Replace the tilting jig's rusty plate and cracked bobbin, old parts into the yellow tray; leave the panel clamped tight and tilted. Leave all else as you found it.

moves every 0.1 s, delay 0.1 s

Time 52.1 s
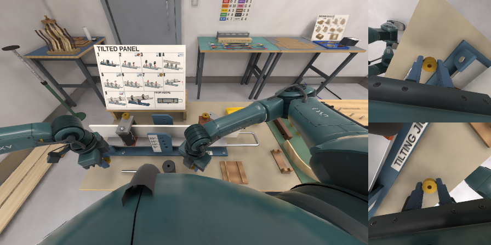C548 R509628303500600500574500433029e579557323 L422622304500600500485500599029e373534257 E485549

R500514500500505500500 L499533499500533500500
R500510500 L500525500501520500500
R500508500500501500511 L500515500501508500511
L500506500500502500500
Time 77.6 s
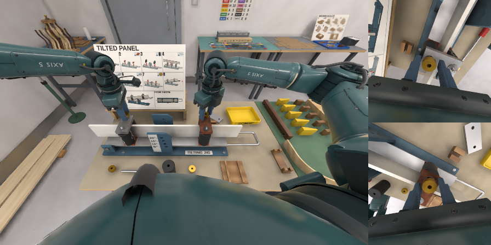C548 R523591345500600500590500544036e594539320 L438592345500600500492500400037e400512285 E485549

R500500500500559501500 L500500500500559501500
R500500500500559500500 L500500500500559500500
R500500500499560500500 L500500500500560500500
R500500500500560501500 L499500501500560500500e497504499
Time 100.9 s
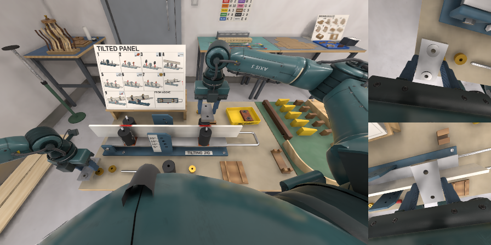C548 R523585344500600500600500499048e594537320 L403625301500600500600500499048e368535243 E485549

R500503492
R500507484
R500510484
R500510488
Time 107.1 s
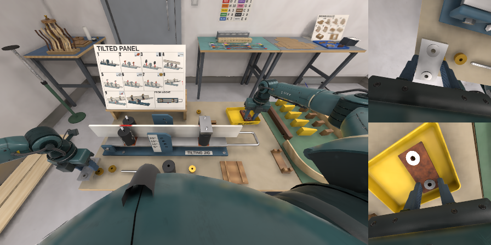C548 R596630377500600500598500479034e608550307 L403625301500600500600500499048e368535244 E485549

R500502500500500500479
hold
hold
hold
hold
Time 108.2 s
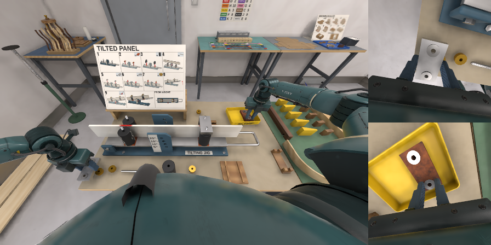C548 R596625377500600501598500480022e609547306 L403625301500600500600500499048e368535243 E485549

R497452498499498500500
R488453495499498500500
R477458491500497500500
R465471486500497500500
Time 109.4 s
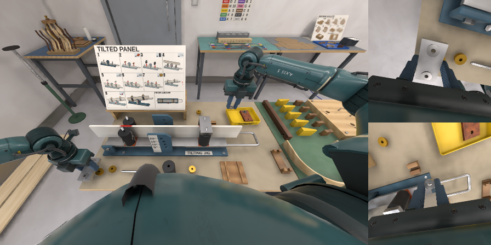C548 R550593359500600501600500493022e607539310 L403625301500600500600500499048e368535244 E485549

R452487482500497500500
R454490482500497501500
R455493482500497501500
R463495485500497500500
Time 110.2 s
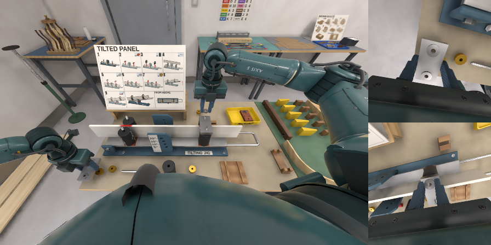C548 R523587348500600501600500499022e592539321 L403625301500600500600500499048e368535244 E485549

hold
R500501499
R500504494
R500507490501500500500
R501508492
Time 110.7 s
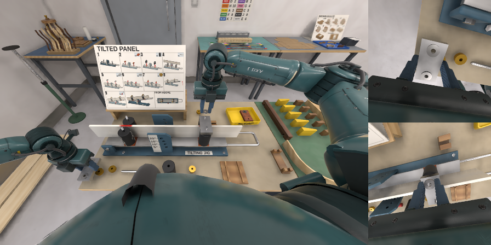C548 R523589346500600501600500499022e593540320 L403625301500600500600500499048e368535244 E485549

R501508496
R500509498
R500508499e500499500
hold
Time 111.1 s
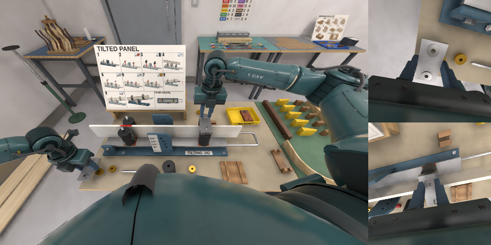C548 R523592345500600502600500499022e594541320 L403625301500600500600500499048e368535244 E485549

R500500500501500501500
R500500500
hold
R500501500
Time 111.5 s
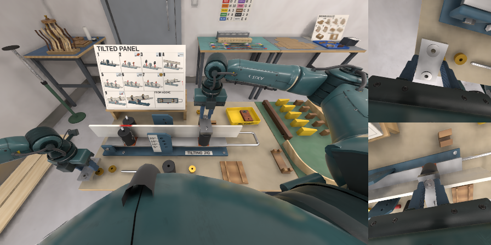C548 R523593345500600503600500499022e594540319 L403625301500600500600500499048e368535244 E485549

R500505500
R500508500
R500506500
hold
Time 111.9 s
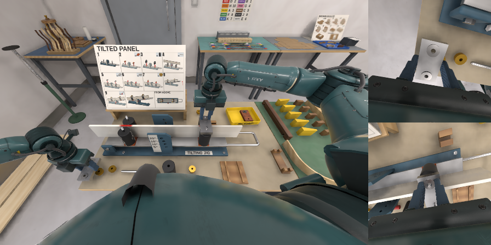C548 R523595345500600502600500499022e594541319 L403625301500600500600500499048e368535244 E485549

hold
R500501500500500500511
hold
hold
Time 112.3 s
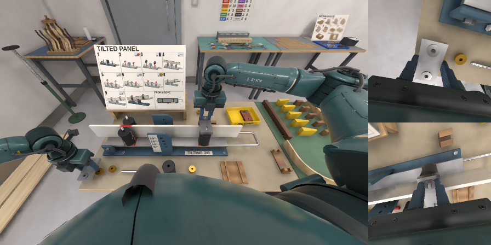C548 R523595345500600503600500499031e594541319 L403625301500600500600500499048e368535244 E485549

hold
R501494501
R502483501
R506478504
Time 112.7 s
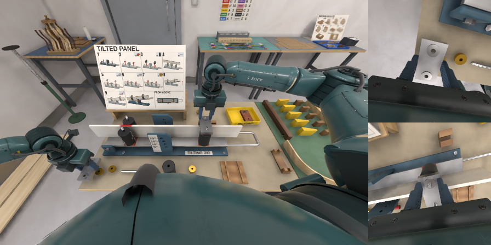C548 R523592345500600503600500499033e594540319 L403625301500600500600500499048e368535243 E485549

R514485509500502500500
R525495516500504500500
R535505523499506500500
R541513527499507500500
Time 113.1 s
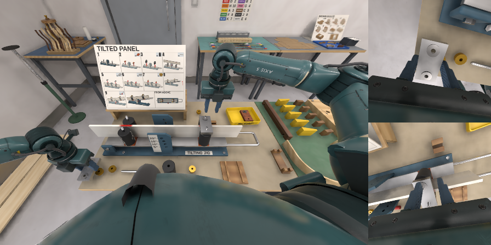C548 R533589351500600502600500493033e600539316 L403625301500600500600500499048e368535244 E485549

R543519528500507500500
R542523527500507500500
R542525527500508500500
R541526527500508500500
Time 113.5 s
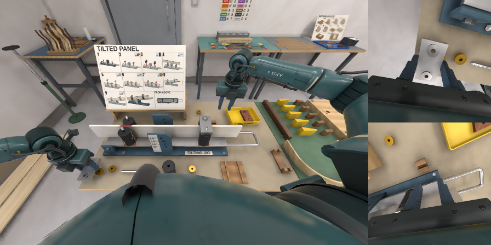C548 R552598363500600501598501482033e606541311 L403625301500600500600500499048e368535244 E485549

R541525527500507499500
R540525527500507499500
R540526527500508500500
R541526527500508500500
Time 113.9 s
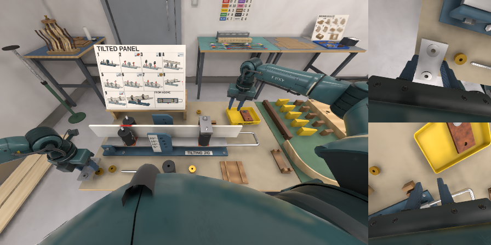C548 R570610375500600500596500471033e606544310 L403625301500600500600500499048e368535244 E485549

R540526527500507500500
R539526527501507500500
R539525527501507500500
R535522524500506500500
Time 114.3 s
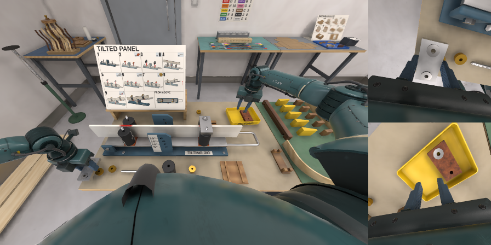C548 R587621387500600500592500461033e599549314 L403625301500600500600500499048e368535244 E485549

R526517519500505500500
R515511511
R506504505501501499500
hold
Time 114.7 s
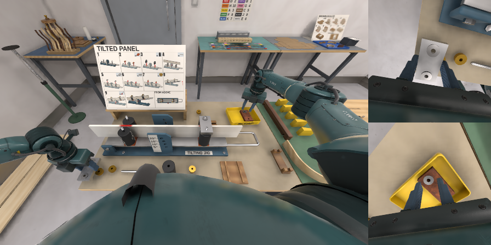C548 R596626392500600500590500456033e591552319 L403625301500600500600500499048e368535243 E485549

hold
hold
R499500500
R499501500
R499506500
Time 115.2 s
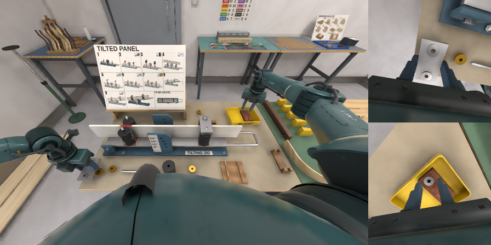C548 R595626392500600500590500456033e591552319 L403625301500600500600500499048e368535244 E485549

R498511500
R498511500
R499509501
R500505501
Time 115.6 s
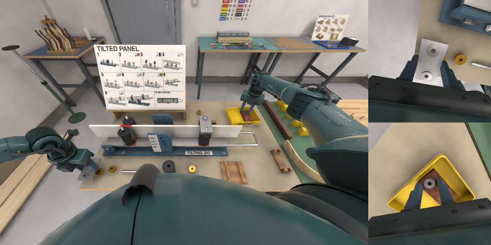C548 R595630392500600500590500456033e588554320 L403625301500600500600500499048e368535244 E485549

R500502500
hold
hold
R500502500500501500480
hold
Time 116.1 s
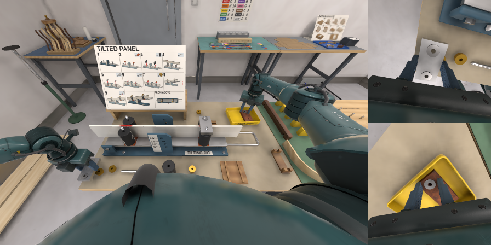C548 R595630392501600500590500456030e588554320 L403625301500600500600500499048e368535244 E485549

R499502500500500501500
hold
hold
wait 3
R498488501500499500500
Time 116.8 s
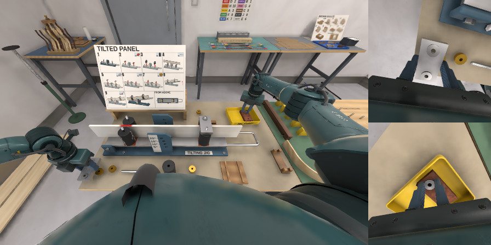C548 R595630392500600500590500456021e587555320 L403625301500600500600500499048e368535244 E485549

R498473501500498500500
R501458499500498500500
R498451496500497501500
R489453490500495501500
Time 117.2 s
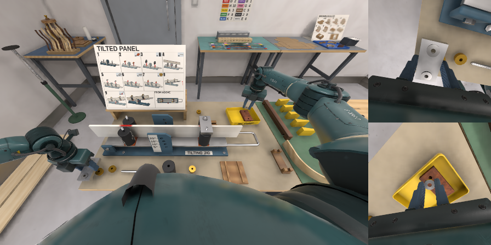C548 R594617392500600500591500458021e596547317 L403625301500600500600500499048e368535244 E485549

R478460482500494500500
R469472474499494500500e523484484
R463482469499494500500
R460488467499494500500
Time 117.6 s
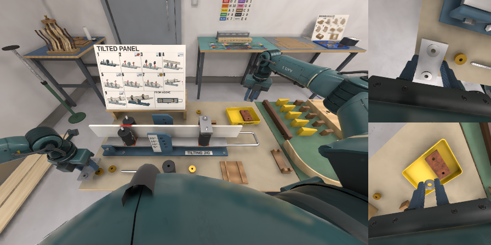C548 R584602383500600500594500466021e606540310 L403625301500600500600500499048e368535244 E485549

R459489467499494501500
R459489467499493501500
R459489467499493501500
R459489467499494500500
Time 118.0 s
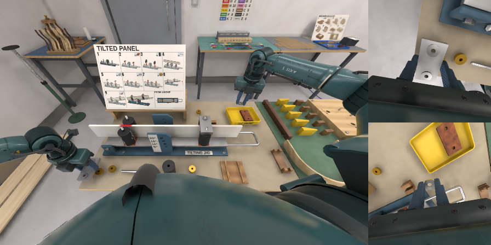C548 R566596369500600500597500476021e610539307 L403625301500600500600500499048e368535243 E485549

R458489466500494500500
R459489466500494501500
R459489466499493501500
R458490467499493500500
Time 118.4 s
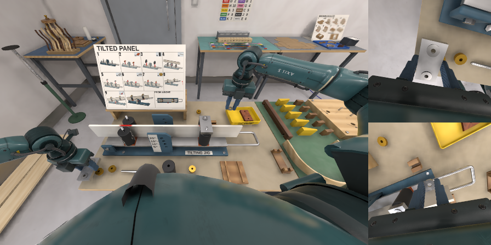C548 R549591354500600501599500485021e608538309 L403625301500600500600500499048e368535243 E485549

R458492467499494500500
R459493467499494501500e483496515
R462495468500494501500
R469497474500495500500
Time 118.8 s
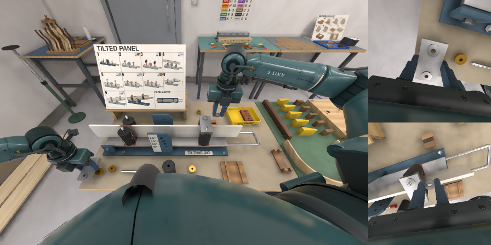C548 R531587340500600500600500495021e600537315 L403625301500600500600500499048e368535243 E485549

R478499482499496500500
R488499491
R496500497
hold
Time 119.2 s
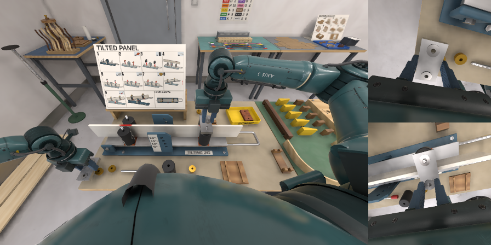C548 R523587333500600500600500499021e596537318 L403624301500600500600500499048e368535243 E485549

hold
R500504494501500500500
R500507489
R500508491501500500500
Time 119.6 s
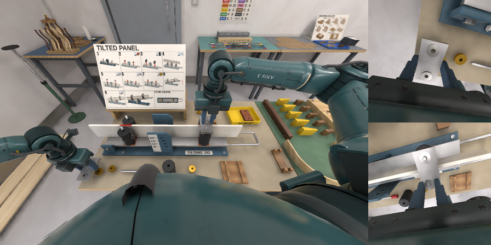C548 R522588331500600501600500499021e597538318 L403624301500600500600500499048e368535243 E485549

R500508496
R500509499
R500507500
R500504500
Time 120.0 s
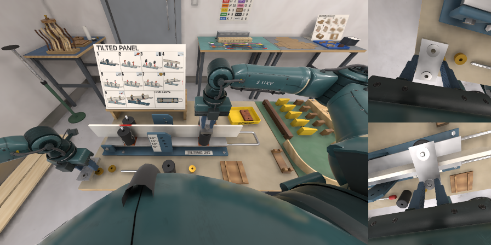C548 R523592330500600501600500499021e597539318 L403624301500600500600500499048e368535243 E485549

hold
hold
R500505499
R500509499
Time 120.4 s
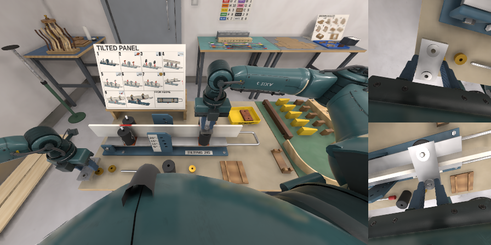C548 R523593330500600501600500499021e597540318 L403624301500600500600500499048e368535243 E485549

R500507500
hold
hold
R500500500
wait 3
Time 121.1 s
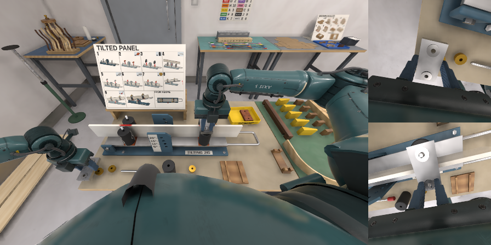C548 R523594330500600501600500499021e597540318 L403624301500600500600500499048e368535243 E485549

R500500500500500500512
hold
hold
hold
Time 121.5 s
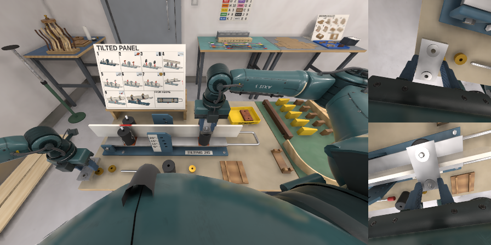C548 R523594330500600501600500499033e597540318 L403624301500600500600500499048e368535243 E485549

R500496500
R500486500
R495479500
R486482500500500500503
R474489500500500500506
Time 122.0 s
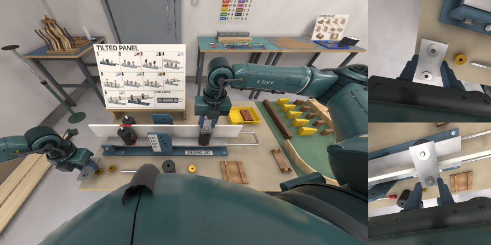C548 R521588330500600501600500499034e594538320 L403624301500600500600500499048e368535243 E485549

R461497500
R452500500500500500505
R448502500
R447502500500500500505
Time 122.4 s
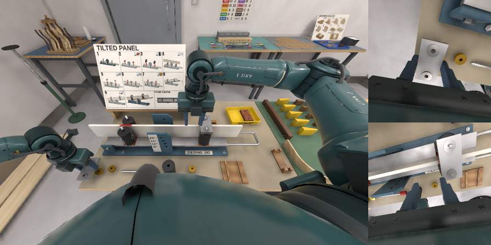C548 R503587330500600501600500499044e575538328 L403624301500600500600500499048e368535243 E485549

R447502500
R446502501500500501505
R446502501
R446502500500500501505
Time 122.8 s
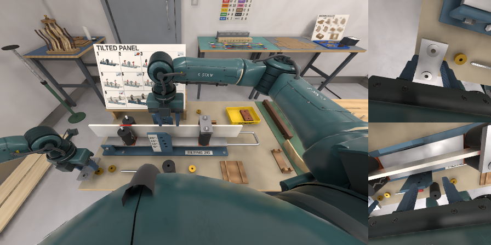C548 R480588330501600500600499499054e552538331 L403624301500600500600500499048e368535243 E485549

R447502500
R446502500500500501505
R446502501
R449502501501500501503
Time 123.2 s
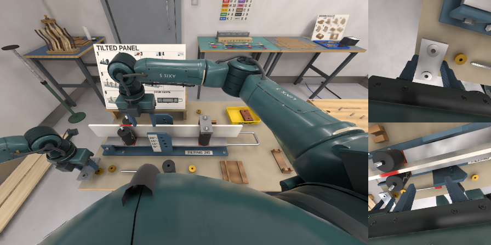C548 R456588330500600500600500499064e528538327 L403624301500600500600500499048e368535243 E485549

R457503501
R466506501
R479513501500500500500
R491516501
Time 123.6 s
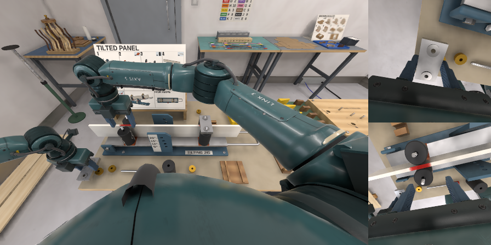C548 R439590330500600500600500499067e513538319 L403624301500600500600500499048e368535243 E485549

R497510501
hold
hold
R500508501
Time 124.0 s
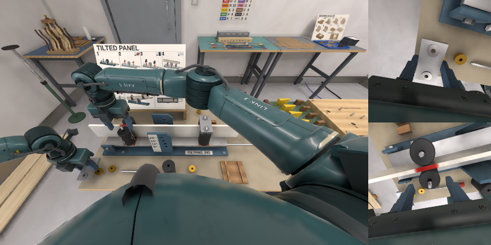C548 R438594330500600500600500499067e512539319 L403624301500600500600500499048e368535243 E485549

R500516501
R500520501
R500519501
R500517500
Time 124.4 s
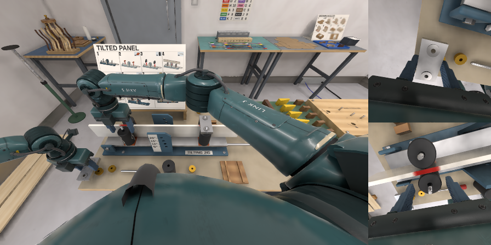C548 R438601331500600500600500499067e511543318 L403624301500600500600500499048e368535243 E485549

R500514499
R500508500
hold
hold
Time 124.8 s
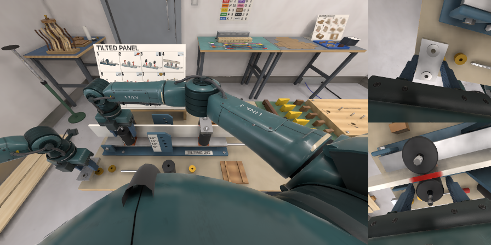C548 R437606330500600500600500499067e511545317 L403624301500600500600500499048e368535243 E485549

R500500500500500500463
hold
hold
hold
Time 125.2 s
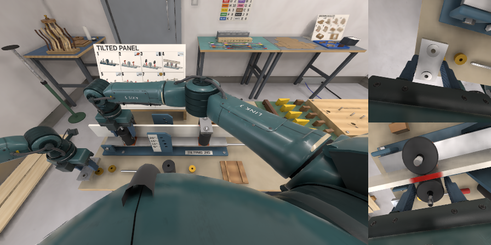C548 R437606330500600500600500499052e511545317 L403624301500600500600500499048e368535243 E485549

hold
hold
hold
hold
R500485500
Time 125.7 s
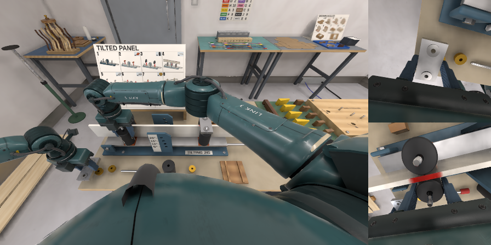C548 R438606330501600500600499499050e511545317 L403624301500600500600500499048e368535243 E485549

R500469500
R500455500
R500448500
R500449500
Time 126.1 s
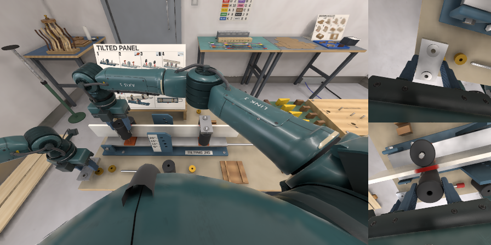C548 R438588331500600500600500499050e512536319 L403624301500600500600500499048e368535243 E485549

R501456500
R509469503
R519481507
R532492513
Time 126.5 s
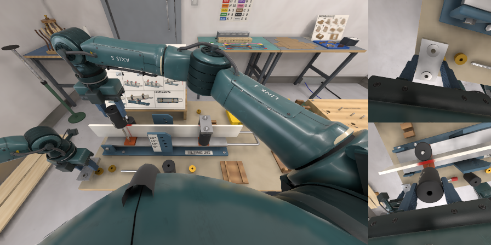C548 R442574332500600500600500499050e515529321 L403624301500600500600500499048e368535243 E485549

R543500517
R549504519
R551503519500500500500
R552503519
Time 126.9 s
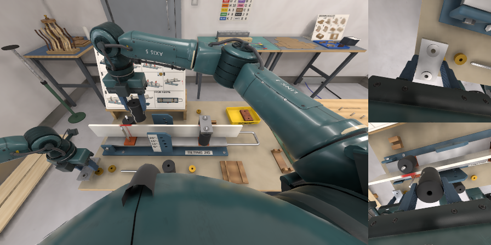C548 R462575340500600500600500499050e536530329 L403624301501600500600499499048e368535243 E485549

R552503520
R552503520
R553503520
R553503520
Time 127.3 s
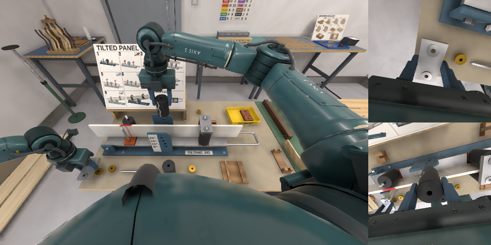C548 R485576348500600500600500499050e557532331 L403624301500600500600500499048e368535243 E485549

R553504520
R551505520
R551506520
R551508520
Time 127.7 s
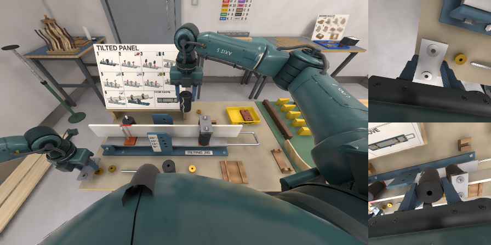C548 R507579357500600500600500499050e576534328 L403624301500600500600500499048e368535243 E485549

R551511519
R550515519
R548518519
R547521519
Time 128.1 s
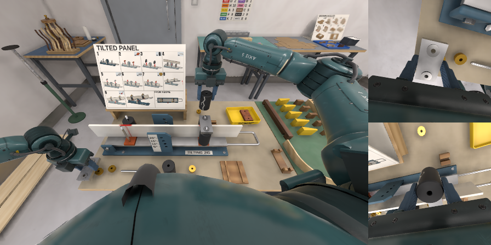C548 R529585366500600500600500499050e590537322 L403624301500600500600500499048e368535243 E485549

R548523518
R548524518
R547523518
R546523518
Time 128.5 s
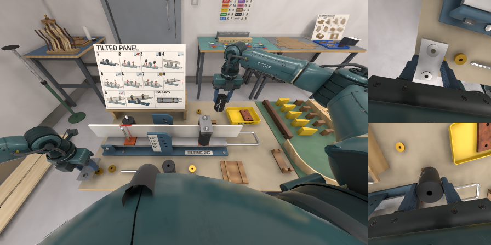C548 R550596373500600499600500499050e599541316 L403624301500600500600500499048e368535243 E485549

R546522518
R546523517
R545522517
R536518514
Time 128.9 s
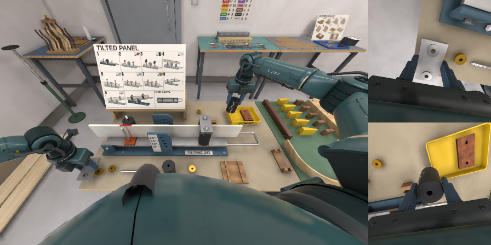C548 R570606381499600499600501499050e602544313 L403624301500600500600500499048e368535243 E485549

R525512510
R513505505
hold
R500499500
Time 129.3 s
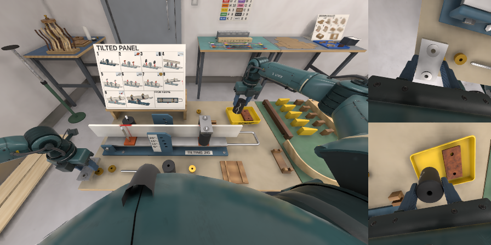C548 R577610384500600500600500499050e602545313 L403624301500600500600500499048e368535243 E485549

hold
R499501500
R497509499501500500500
R495517498
R497521498
